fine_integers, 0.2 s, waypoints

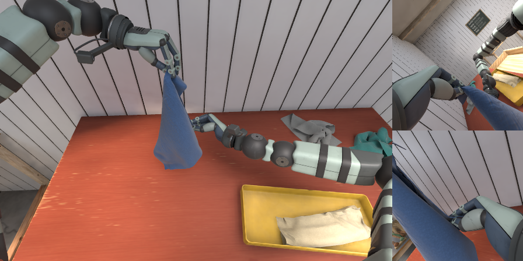R 516 -3 1091, 1 98 -18, 100 -1 0, 0, tips 12 37 103, 19 42 105, 3 38 105, -11 38 102. L 504 28 1289, -17 -50 -85, 15 83 -53, 0, tips 10 -37 104, 18 -38 104, 3 -41 105, -10 -38 102. Base. Head -3 50. Camera 133 -5 1530, 64 -3 -77, -5 -100 0
51639,-347,109098,-13487,-13303,-11231,0,1243,3664,10325,1868,4202,10537,304,3763,10515,-1069,3830,10233,50420,2846,128894,-2959,-28864,8165,0,980,-3665,10378,1808,-3821,10409,266,-4097,10542,-1046,-3771,10235,0,0,0,-511,8724

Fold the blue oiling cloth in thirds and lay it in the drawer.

51416,-1384,109817,-13904,-14079,-10913,0,1862,7089,7960,1448,1831,9152,514,2594,9687,-1068,3823,10233,50286,3838,128425,-1902,-29091,7997,0,1848,-7356,7872,1387,-1556,8998,478,-2820,9786,-1044,-3839,10232,-17,-2,0,-520,8724
